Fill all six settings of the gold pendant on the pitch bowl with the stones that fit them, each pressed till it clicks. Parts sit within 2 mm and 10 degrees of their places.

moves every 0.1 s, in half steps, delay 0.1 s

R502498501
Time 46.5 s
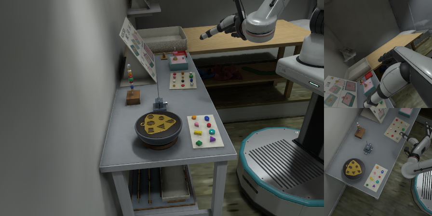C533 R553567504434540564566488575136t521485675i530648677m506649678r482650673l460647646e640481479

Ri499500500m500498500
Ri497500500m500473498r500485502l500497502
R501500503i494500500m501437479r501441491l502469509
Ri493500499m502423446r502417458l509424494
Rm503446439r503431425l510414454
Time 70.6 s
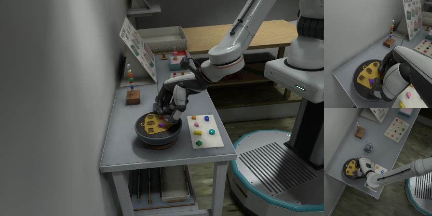C533 R494615411457585470454508589009t525544654i526587653m509561605r486557593l470556584e605498454

Ri498505506
Ri497507508
Ri497508508
R505528498i497509509
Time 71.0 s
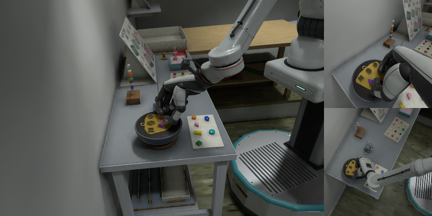C533 R494616412456585471454507589008t525544654i526585652m509561605r486557594l470556584e605498454

R511518497i496510509
R518504492497502496500i496510509
R536500481498516495500i496509507
R555500471498534495500
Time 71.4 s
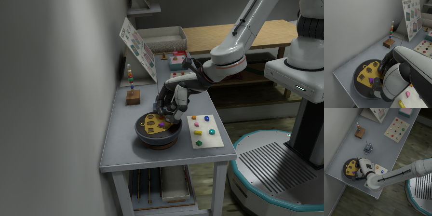C533 R496614410456585472456507589012t525544654i524592660m509561605r486557594l470556584e606497454

R556498465500546496500i498502501
R554500466501554494500i501495496
R547506469502556492500i502494495
R544510470503558490500i501495495
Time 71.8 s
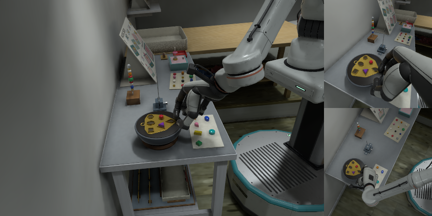C533 R507615404453587489490507599013t525544654i524594660m509561605r486557594l470556584e607503444

R542512471501558489500i501497498
R541514472500558491500
R541516472499556493500
R542520473498556492500
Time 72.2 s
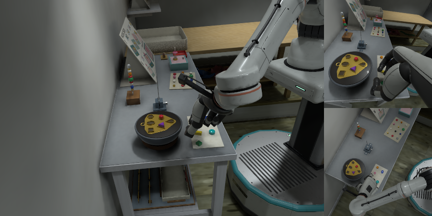C533 R516617399458590511534504594011t525544654i525590657m509561605r486557594l470556584e601520433

R539524476498550492500
R531530481497542494500
R521530487497532496500
R512526495497520496500
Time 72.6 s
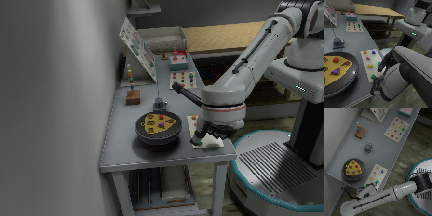C533 R524622395468592522562503578011t525544654i525590657m509561605r486557594l470556584e595542427

R504516500498508499500
hold
hold
R501498503498500499500
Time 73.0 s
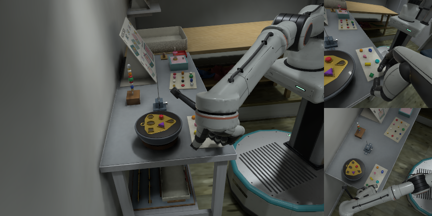C533 R526626394471592524569503572011t525544654i525590657m509561605r486557594l470556584e594551426

hold
hold
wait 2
R503498504
hold
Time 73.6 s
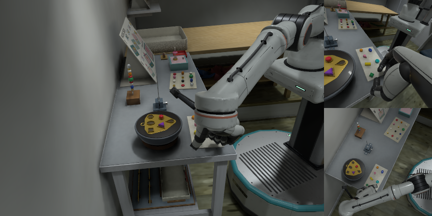C533 R525626394471593524569503572011t525544654i525590657m509561605r486557594l470556584e593551427

R503498504
hold
hold
R495506513
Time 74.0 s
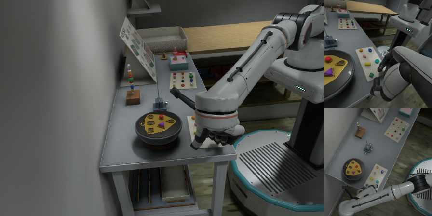C533 R526626394471593524569503572011t525544654i525590657m509561605r486557594l470556584e593551427

R488518525
R486530529
R489534524500498500500
R495530513
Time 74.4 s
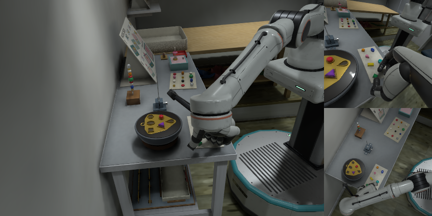C533 R523630398471593524569503572011t525544654i525590657m509561605r486557594l470556584e592549428

R499520506
R500508504
hold
R501500503i499500500
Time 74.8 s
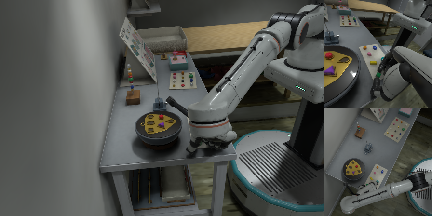C533 R523635399471593524569502573010t525544654i525589656m509561605r486557594l470556584e592551428

hold
Rt500501500i500498500
Rt500504500i501496500
hold
Rt499504500i500496500
Rt500503500i500496500
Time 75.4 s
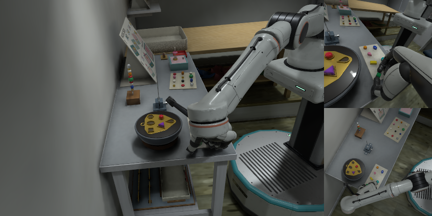C533 R522635399471593524568502573006t525547654i526586656m509561605r486557594l470556584e592551429

hold
Rt500503500i500496500
Rt500499500i500499500
Rt500501499i500498499m500500498r500500498l500500498
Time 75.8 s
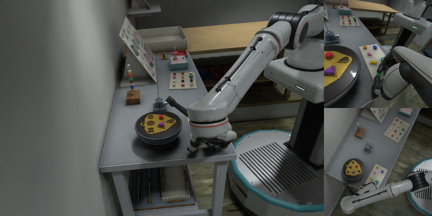C533 R522635399471593524569502573002t525549655i526583656m509561605r486557594l470556584e592551429

Rt501504498i501496498m500500495r500500496l500500496
Rr500500496l501501496
Rt501506498i501495498m500500495r500500496l501501496
Rt500503499i500497499m500500496r500500496l501501497
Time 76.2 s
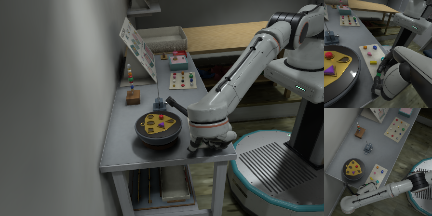C533 R522635399471593524569502573001t525550654i526582656m509561601r486557590l470556581e592551429

Rt500502500i500498500m500500496r500501496l500501497
Rm500500496r500501496l500501497
R501496503m500501497r499501498
R501486503t500502499i500498499r499502498
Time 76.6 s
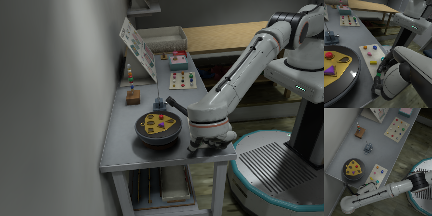C533 R522635399471593524569503573001t525550654i526582656m509561596r486558585l470558577e592551429

R499470502m500501500r499502500
R495450504500494500500r500501500l500500501
R488440505500488500500
R479436504500478500500
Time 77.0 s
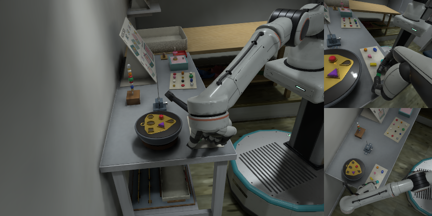C533 R522629399471593523567503574002t524550654i526582656m509563594r486559584l469558576e592547429

R469440506500472500500i501497499r500501499l501500499
R461448508502468501500t501503498i501496498m500500498r500501498l501500498
R456458510502466501500t501504498m500501497r500501497l501501497
R451468509501466503500t501505498i501496498m500501496r499501497
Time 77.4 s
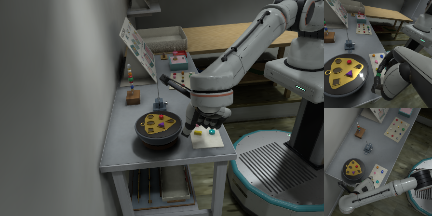C533 R516618399468593518554503584002t524550654i526582656m509563594r486559584l469558576e594537431

R448474507499466502500i501495498r499501497l500501498
R446480506499466502500
R446484506501466503500t500506498m500500499
R441488506501466503500i500495498r500501499
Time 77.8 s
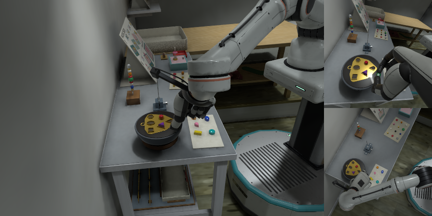C533 R503611400464593507527503596001t525550654i526582656m509564590r485560580l469559573e594531434

R439492507499466502500
R438498509499470502500
R444504505499474502500
R461514504499482502500
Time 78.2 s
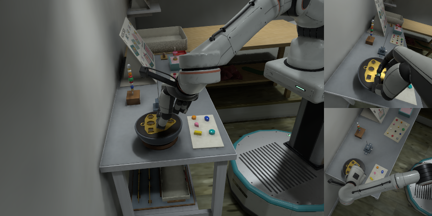C533 R489610401463593499503502600001t524550654i526582656m509564589r486561580l469559573e592529437

R480518503498490503500
R495514502498494503500
R499504502499498502500
hold
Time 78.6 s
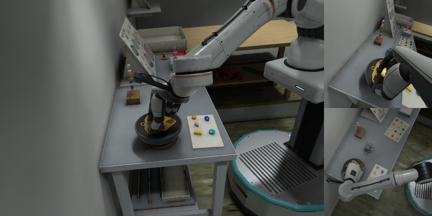C533 R484614401463593495493503600001t524550654i526582656m509564589r486561580l469559573e591529438

Rt502503499i501496498
Rt501502500i500498499m500500501r500500501l501500501
R499506502500502500500m500499503r500499502l501499502
R497514501500504500500m500499504r500499503l501499503
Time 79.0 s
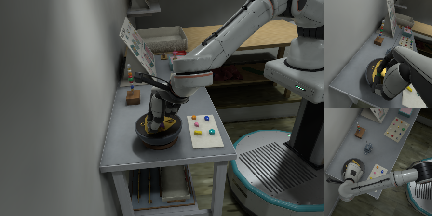C533 R484613401463593495493503600002t525550655i526582656m509564590r486561580l469559573e591529438

R499518502500504500500r500499503
R499514502
R501508503
R501504503t501503498m500500502l501499501
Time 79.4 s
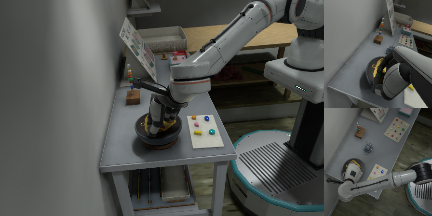C533 R483617401463593496495502600001t524550655i526582656m509563593r486560584l469558576e589534437

Ri501497499m500500501
hold
R501502503t500504499i500496499m500501499r500500499l500501499
Ri500496498m500501497r500501497l500501498
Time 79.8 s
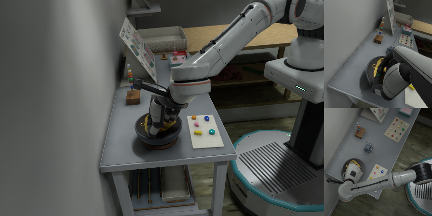C533 R483618401463593496495503600001t525550654i526582656m509562594r486559584l470557576e589534437

Ri500497499r500501498
Rt500501500i500499500m500499500r500500501l500499500
R501500503t500499500i500501500m500499502l500499502
R501498503t500498500i500502500
R503494504t500498500i500502500l501500501
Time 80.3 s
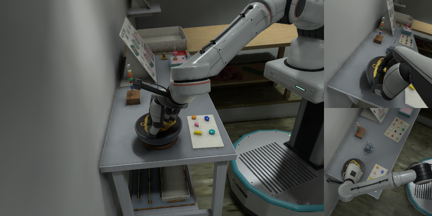C533 R483618401463593496495503600002t525549654i526582656m509562593r486560583l469557575e589534437

R503482504t500497500i500503500m500500501
R502472501t500495500i499506500m500500502r500499502l501500501
R503472495497500501500m500499506r500498504l500500502
R502480488496500500500m500500508r500498506l500499502
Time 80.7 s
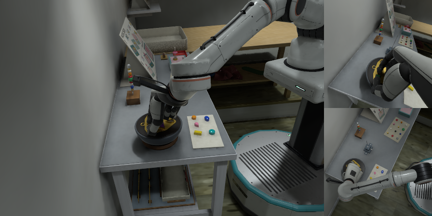C533 R483614401463593496495503600007t525546654i525586656m509562594r486559584l469557577e590532437

R503488479494500499500m500500508r500499506l500499502
R505496475494500499500m500500503r500499504l500500502
R504504481493500501500m500500503r500500503l501500502
R503510490r500500502l501500502
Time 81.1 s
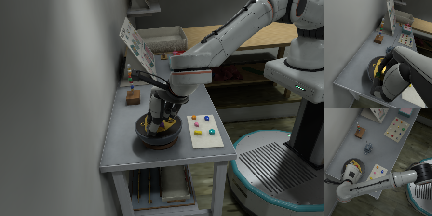C533 R483612396463593492495506600012t524543654i525590656m509562603r486557591l469556579e590534436

R501514498l500500502
R501520503l500500502
R502526505l500500502
R503534506l501500502
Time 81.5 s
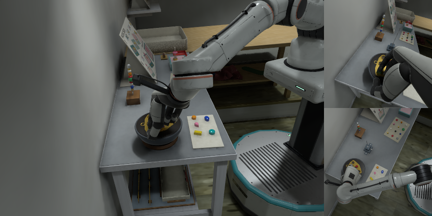C533 R484615394463592491495508600011t524543654i525590656m509562605r486557593l469556582e590535435

R503534504i499502503l501499502
Ri499504505
Ri498506506
Ri498507507
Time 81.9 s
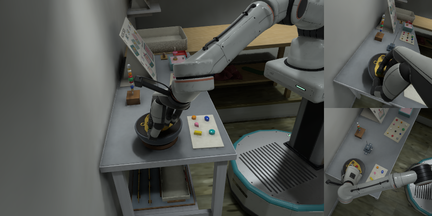C533 R484616395462592491495508600009t525543654i526586652m509562605r486557594l470556584e590535436

R503526499t500498500i497510508
R504514500i497512509
R510500506t500498500i497512508
R531484522i497513507
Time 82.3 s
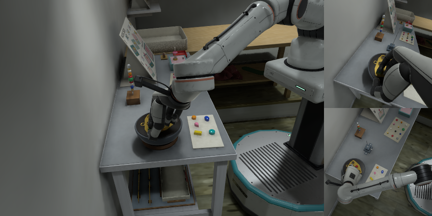C533 R484615395462592491495507600012t524542654i525588655m509562605r486557594l470555585e590534435

R550470537
R566468546498498499500i499505501
R575476551500496500500i501495496
R580490554503496499500i502493495
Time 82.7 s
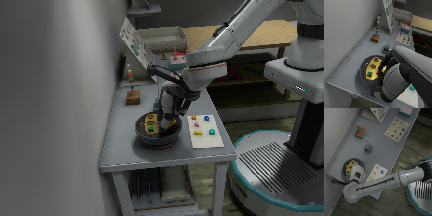C533 R493611401463592490494508599019t524541654i523600661m509562605r486557594l470555585e597516441

R583498556504496497500i501494496
R583504556505496498500
R585508557505496498500
R583512556505496498500i500499500
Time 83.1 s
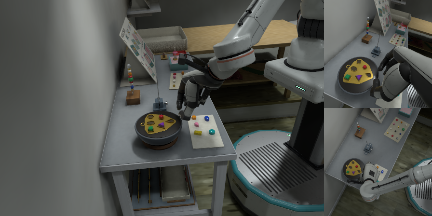C533 R511610413462592490489507599016t524541654i524594656m509562605r486557594l470555585e608499449

R582516555504496497500
R582522555504496497500
R578526553505496498500
R567536549
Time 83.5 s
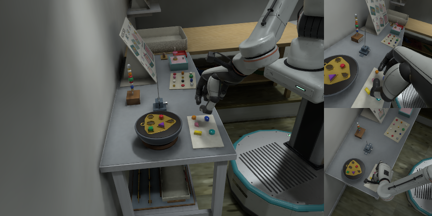C533 R529614424463592490485505599015t524541654i524593656m509562605r486557594l470555585e618489456

R552542538503498499500
R532542525
R514534512
R503522506
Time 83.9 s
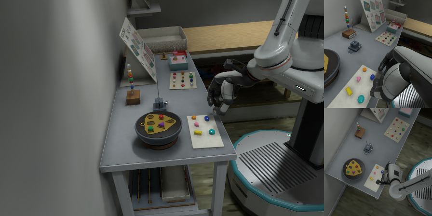C533 R541623432462592491483503599015t524541654i524593656m509562605r486557594l470555585e622487458

hold
hold
R487508502
R476520502500498500500
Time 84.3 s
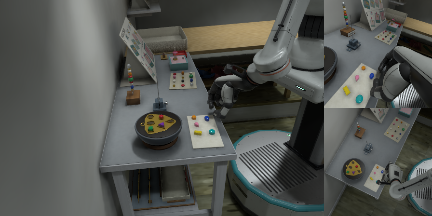C533 R541626433463593491484503599015t524541654i524593656m509562605r486557594l470555585e620488456

R473532503
R480536503500498500500
R487532502500498500500
R496522503
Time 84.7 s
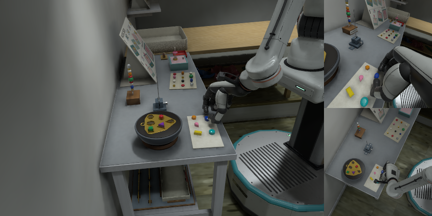C533 R536632433464593491483502598015t524541654i524593656m509562605r486557594l470555585e615492453

R501510503
Ri500500501
Rt500501500
Rt500503499i500497500m500500497r500500497l500501497
Rt500505498i500496499m500499495r500500496l501500496
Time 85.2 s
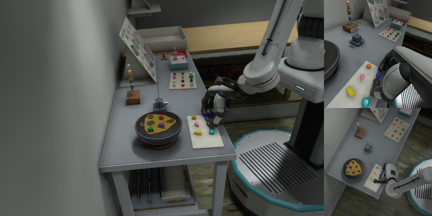C533 R535635433464593491482502598015t525541654i525592655m509562605r486557594l470555585e613494452

Rt500505499i500495499r500500496l501501496
Rt500504499m500500495r500500496l501501496
Ri500497500m500500495r500500496
Rt500503500r500501496l500501497
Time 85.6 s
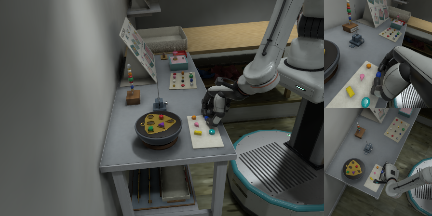C533 R535635433464593491482502598008t525546653i525588655m509561599r486557589l470557580e613494452

Ri500496500m500500496r499501496l500501497
Rt501504499m500500496r499501496l500501497
Ri501495499m500500496r499501496l500501497
Rt501505499m500501497r500501497l500501497
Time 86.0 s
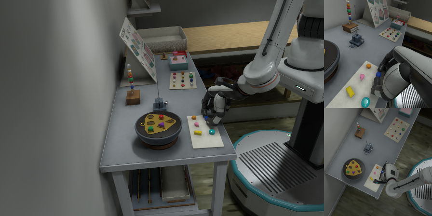C533 R535635433464593491482502598007t524546654i525588655m509561593r486558584l470558576e613494452

R502498501t500505499m500502498r500502498
R500486500m500502498r500502498
R497472501500498500500m500502498
R491452500500492500500t500503499i500497499r499502499
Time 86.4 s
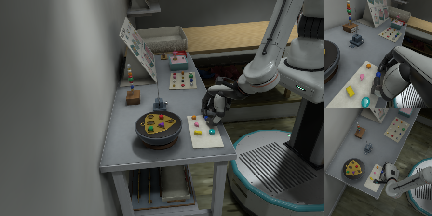C533 R535634433464593491482502598008t524547654i525588656m509563590r486559580l469559573e614493452

R482440495500484500500t501502500i500498500m500500501r500501501l501500501
R467434489500472500500t501502499m500499503r500500502l501499502
R454438483500460500500t501503499i501497499
R445448480499452502500t501504498i501496498m500500501r499500500l501500500
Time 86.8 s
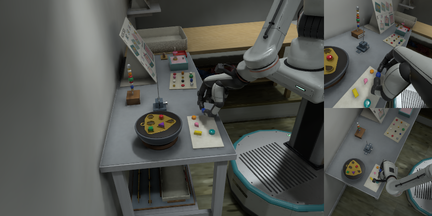C533 R532624432465593488473502596009t524546655i525588656m509564590r486561580l469559573e619488459

R439460477499450502500i501495498m500500499r499501498l500501499
R438470476499448502500t500505498m500501498
R438476476499448502500l500500499
R438480476499448502500t500506498i500495498
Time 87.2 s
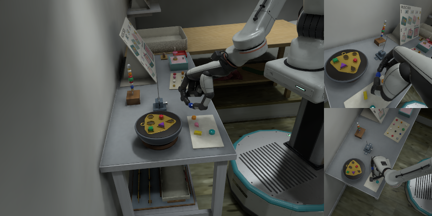C533 R520614426472593476440503580008t525546654i525587656m509563591r485561581l469559573e620484466

R436484475499446502500t501506498m500500499
R436488475499448502500i501495498r500501499
R439490477497452501500
R452492482496464503500
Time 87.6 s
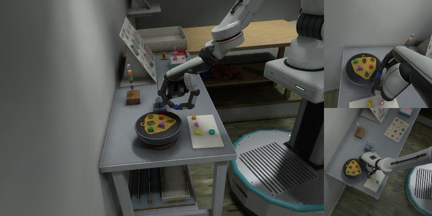C533 R505611419486593467411503546008t524547654i525587656m509564589r485561580l469559573e615486470

R467494489496476503500
R478494490497484501500
R475494491499486502500
R477496492499486502500
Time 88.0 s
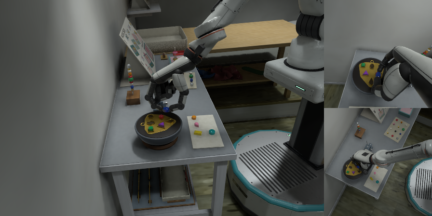C533 R497610415494593464403504525008t524547654i525587656m509564589r485561580l469559573e609488471

R477496492499484502500t501504499i500496499
R477498492497484501500
R473500492497486501500t501505498i500495498
R471502491499486502500t501506498
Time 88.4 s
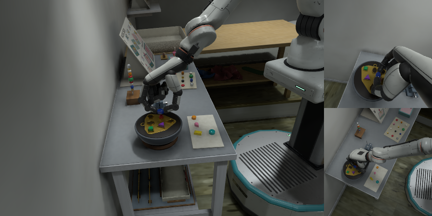C533 R492610413498593463401503514008t524546655i525587656m509564589r485561580l469559573e605491471

R474504490500484500500
R476504489500486500500i501494498
R480510491497488501500
R486514492497490501500
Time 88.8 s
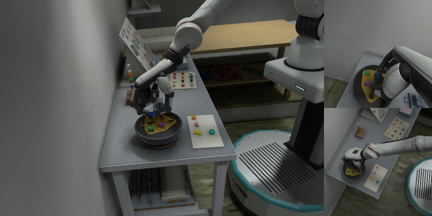C533 R486611411502593463400503503008t524547655i525587656m509564589r485561580l469559573e599495470

R492510498499494502500
hold
Rt501505498i501495498
Rt501503499i501497499m500500501
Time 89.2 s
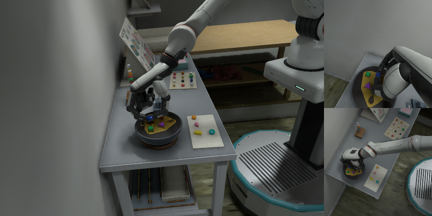C533 R483614410503593463400503498008t524547655i525587656m509564589r485561580l469559573e596498470

Rm500499503r500499502l501499502
Rm500499504r500498503
R503498499m500499504r500499503l501499503
Rr500499502
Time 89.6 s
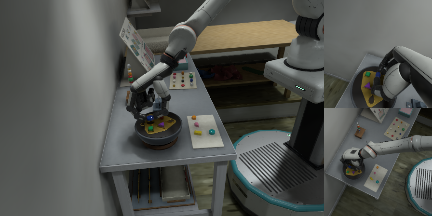C533 R483614410503593463400503498008t525546655i525587657m509563592r486560582l469558574e596498470

hold
hold
R500508504500502500500
R498516508500504500500
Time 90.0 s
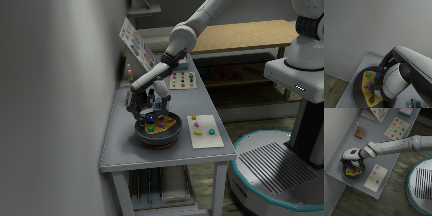C533 R484614409503593463400503498008t525546655i525587657m509563594r486559584l469558576e596498470

R499518506
R501512503
R502508501
R502506501
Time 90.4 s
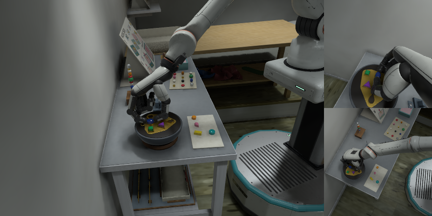C533 R483617410503593463400503500008t525546655i526587656m509563594r486559584l469558576e595499470

Rm500500501r500500501
Rm499500500r500501500
Rt501505498i500496498m500500498r500501498l501501499
Rt501506498m500501497r500501497l500501498
Rt500504499i500497499
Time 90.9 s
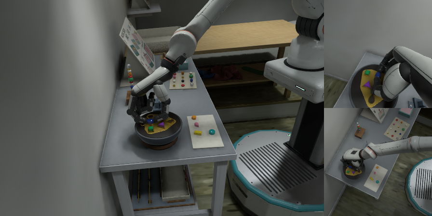C533 R483617410502593463400502500008t525546654i526587656m509563594r486560583l469558576e594499470

R502502501t500501500i500499500m500500501r500500501l500499500
R502500501t500499500i501501500m500499502l500499502
Rt500498500i500502500
R502496501t500498500i500502500r500500501
